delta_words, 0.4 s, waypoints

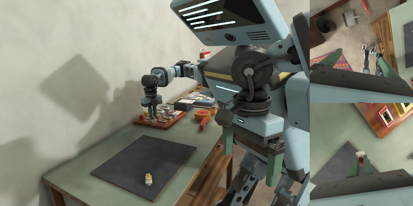R -47 411 1051, 0 100 0, 89 0 45, 14. L 179 272 370, 0 100 0, -36 0 93, 110. Base. Camera 539, -3 30 95, 100 9 0

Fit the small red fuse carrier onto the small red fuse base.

R right 49 down 13 away 124 ccw 25 close 14 L right 0 B500500500
